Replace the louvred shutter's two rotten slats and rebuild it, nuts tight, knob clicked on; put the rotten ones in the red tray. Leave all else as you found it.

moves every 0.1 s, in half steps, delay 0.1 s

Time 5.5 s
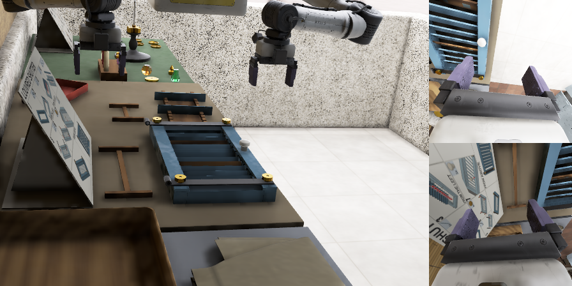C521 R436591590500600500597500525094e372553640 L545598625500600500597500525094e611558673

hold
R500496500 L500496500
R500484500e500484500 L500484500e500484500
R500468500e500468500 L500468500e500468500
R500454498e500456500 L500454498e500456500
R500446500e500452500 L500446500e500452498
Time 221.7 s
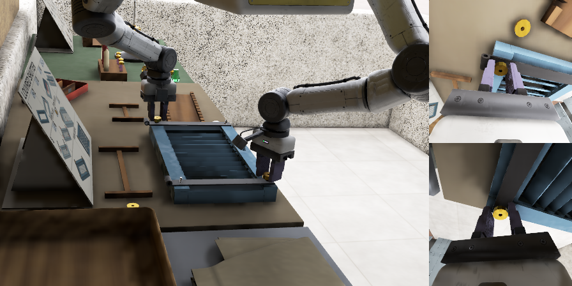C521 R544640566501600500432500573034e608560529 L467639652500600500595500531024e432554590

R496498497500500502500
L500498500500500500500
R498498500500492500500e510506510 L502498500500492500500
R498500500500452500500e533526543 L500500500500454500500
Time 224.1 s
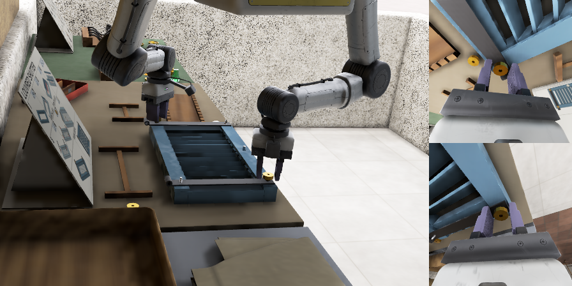C521 R543640566500600501600500505033e606584617 L467639652500600500462500407033e450577574

R498500500498382500500 L500500500500380500500
R498500500500382500500 L500500500500380500500
R498500498500382500500 L500500500500382502500e542514494
R500500500500382500500 L500500500500382502500
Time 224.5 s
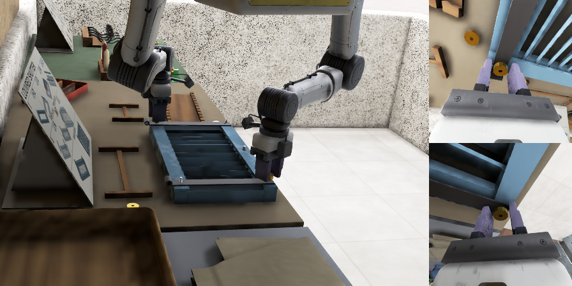C521 R543640565500600500563500578033e592583630 L467639652501600500544500410033e459580572

R500500502500390500488 L500500500500390500488
R500498500500428498500 L502500500500428500500
R500500498498472498500 L500500500500472502500
hold
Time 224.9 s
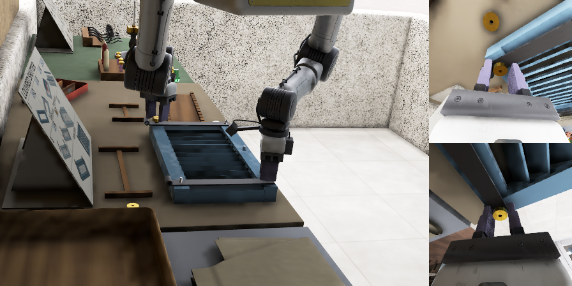C521 R543640565500600501504499600025e576581639 L467639652500600500589500454033e467582571

R500500500 L502500500500500500500
L500500500
R500500500500500500500
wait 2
R500500500500548500500 L500500500500548500500e474496499
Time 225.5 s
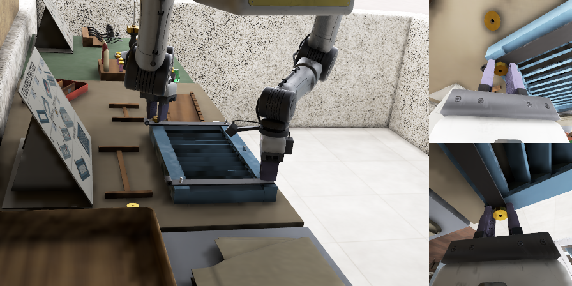C521 R543640565500600500504500600025e576581639 L467639652500600500589500454025e467582572

R500500500500594500500 L500500500500594500500
R500500500500618500500 L500500500500618500500
R500500500500618500500 L500500500500618500500
R498500500500620500500 L500500500500620500500e451482509
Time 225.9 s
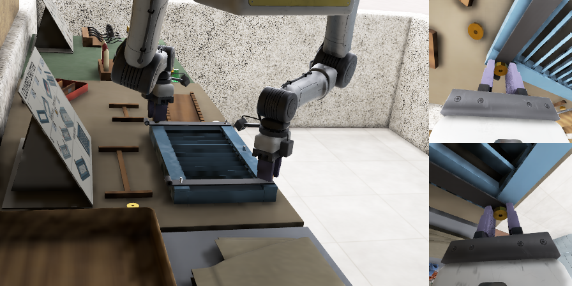C521 R543640565500600500562500578025e588583633 L467639652500600500545500411025e461581572

R498500500500620500500 L500500500500618500500
R498500500500620500500 L500500500500618500500
R498500500500618500500 L500500500500618500500
R498500500500618500500 L500500500500620500500
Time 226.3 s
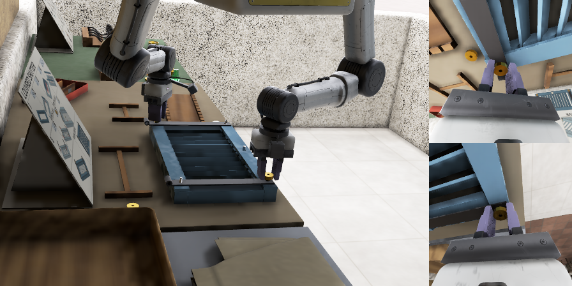C521 R543640565500600500600500505025e603584620 L467639652500600500463500407025e452577574

R498500500500618500500 L500500500500620500500e461476515
R498500500500618500500 L500500500500618500500
R498500500500618500500e539494426 L500500500500618500500
R498500500500618500500 L500500500500618502500
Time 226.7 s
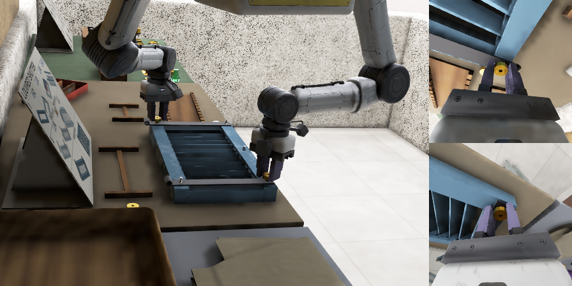C521 R544640565500600500570500429025e614584605 L467639652500600500406500466025e444573576

R498500500500618500500 L500500500500620502500
R498500502500620500500 L500500500500620500500
R498500502500620500500 L500500500500618500500
R498500502500618500500e515480409 L500500500500618502500e478472520
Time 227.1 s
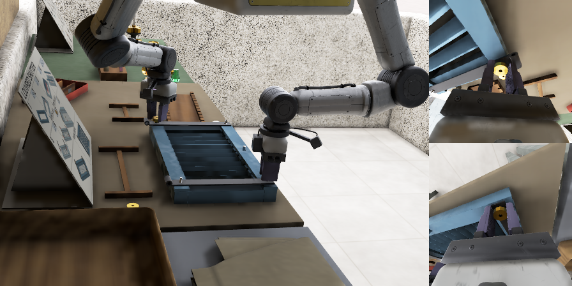C521 R544640565500600500493500400025e621581588 L468639652500600500412500548025e439568580

R498500502500618500500 L500500500500618502500
R498500502500618500500 L500500500500620502500
R497500504500618500500 L500500500500620500500
R497500504500618500500e485466399 L500500500500620500500
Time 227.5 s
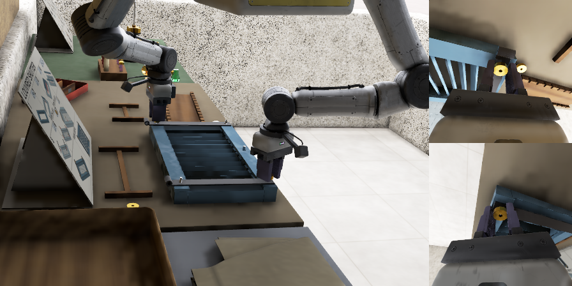C521 R544640565500600500421500439025e623576568 L468639652500600500478500598025e435563584

R497500504502620500500 L500500500500618500500
R497500504502618500500e467460396 L500500500500618502500
R499500504500618500500 L500500500500618502500
R499500504500618500500e446456400 L500500500500620500500
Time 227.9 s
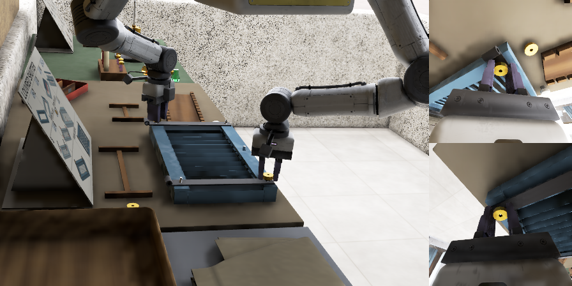C521 R543640565500600500402500518025e619568546 L468639652500600500558500581025e433558587

R499500504502612500510 L500500500500612500510
R499500504502572498509 L500500500500572500509
R502500502500528498500 L500500500500528500500
R502500502500504500500
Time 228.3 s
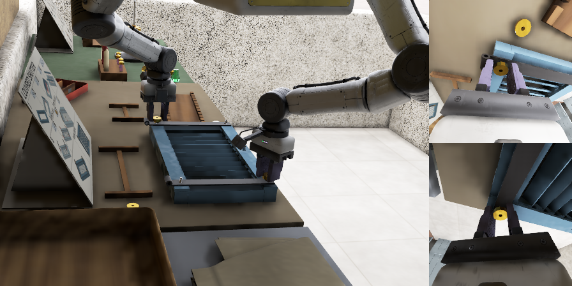C521 R543640565500600500433500574032e607560528 L467639652500600500595500531035e432555589

hold
hold
R496500499500490500500 L500500500500492500500
R498500500500452500500e533524543 L500500502500454500500
